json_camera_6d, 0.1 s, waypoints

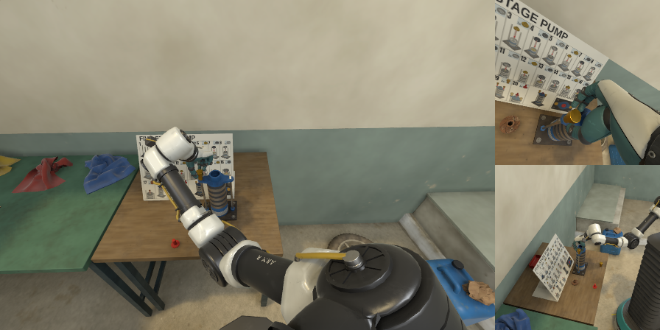R -178 23 757, -1 76 65, 29 -62 73, 30, tips 15 24 124, 24 69 125, 6 69 125, -10 42 57, -22 42 52. Base. Head -42 41. Camera 756, 0 -76 -65
{"arm": {"position": [-0.178, 0.023, 0.757], "rotation": [-0.957, -0.198, 0.210, 0.289, -0.624, 0.726], "gripper": 0.030, "thumb": [0.015, 0.024, 0.124], "index": [0.024, 0.069, 0.125], "middle": [0.006, 0.069, 0.125], "ring": [-0.010, 0.042, 0.057], "little": [-0.022, 0.042, 0.052]}, "base": [0.000, 0.000, 0.000], "head": [-0.728, 0.709]}

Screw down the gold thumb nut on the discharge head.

{"arm": {"position": [-0.178, 0.022, 0.757], "rotation": [-0.805, 0.382, -0.454, -0.593, -0.536, 0.601], "gripper": 0.031, "thumb": [0.015, 0.024, 0.124], "index": [0.024, 0.070, 0.125], "middle": [0.006, 0.069, 0.125], "ring": [-0.010, 0.041, 0.063], "little": [-0.021, 0.039, 0.059]}, "base": [0.000, 0.000, 0.000], "head": [-0.713, 0.709]}
